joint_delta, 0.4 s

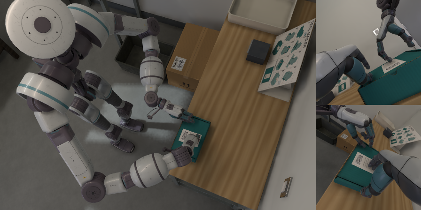R joints 52 36 -55 94 72 -69 -43, 638 -83 879, 5 -10 -99, 11 99 -10, 86, tips 21 6 153, 28 114 154, 5 111 154. L joints 28 40 -69 114 -58 -66 95, 580 69 883, 77 -1 -64, -64 2 -77, 7, tips 22 -39 153, 24 -79 155, 9 -54 92. Torso joints 563. Base. Camera 783 -402 2535, -23 28 -93, 91 39 -11

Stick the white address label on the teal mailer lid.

R490516497533486498520497t499501500i502495501m500500501 L501499500498502500499518t498517503i500500500m500501499 T499 B500500500
